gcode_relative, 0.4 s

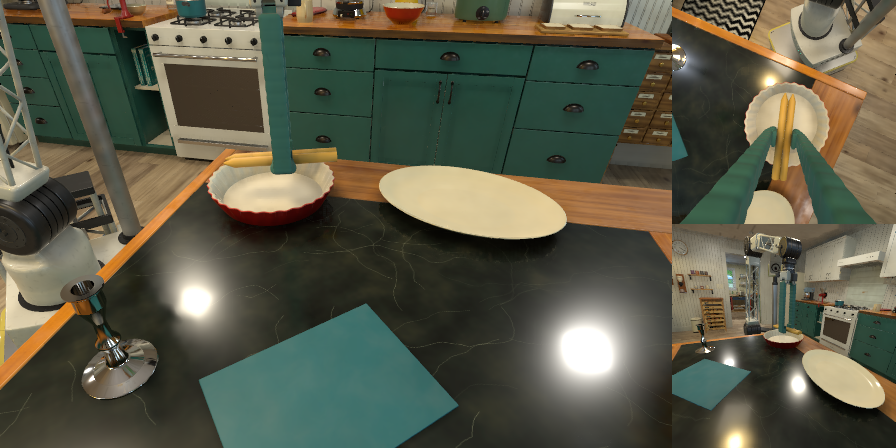R 454 484 99, 0 0 -100, -88 47 0, 36. Camera 1130 172 447, -69 44 -57, 54 84 0

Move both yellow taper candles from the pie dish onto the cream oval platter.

G91 G1 X57.4 Y69.4 Z2.2 A-0.1 B0.1 C-7.4 S34.8
